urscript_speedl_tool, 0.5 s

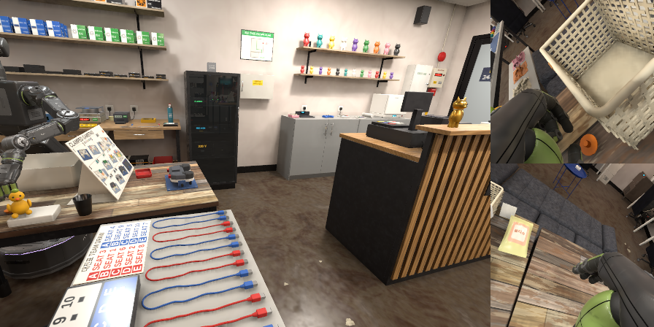R -1376 137 949, 0 100 0, 8 0 -100, 96, tips 15 -12 123, 21 106 124, 4 106 125, -13 107 122, -28 104 102. L -893 452 784, 1 100 0, -21 0 98, 7, tips 17 -31 107, 18 -62 108, 6 -43 74, -10 -40 66, -21 -40 59. Base. Camera 1244, 1 32 95, 100 -4 0

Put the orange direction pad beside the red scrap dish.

speedl(in_tool([0.000, 0.000, 0.000, 0.00, 0.00, 0.00]), a=5) # right
rq_move(0) # right
set_thumb([0.000, 0.000, 0.000]) # right
set_index([0.000, 0.000, 0.000]) # right
set_middle([0.000, 0.000, 0.000]) # right
set_ring([0.000, 0.000, 0.000]) # right
set_little([0.000, 0.000, 0.000]) # right
speedl(in_tool([-0.006, -0.006, 0.041, 0.00, 0.00, 0.00]), a=5) # left
rq_move(237) # left
set_thumb([0.000, 0.000, 0.000]) # left
set_index([0.000, 0.000, 0.000]) # left
set_middle([0.000, 0.000, 0.000]) # left
set_ring([0.000, 0.000, 0.000]) # left
set_little([0.000, 0.000, 0.000]) # left
set_base([0.000, 0.000, 0.000])
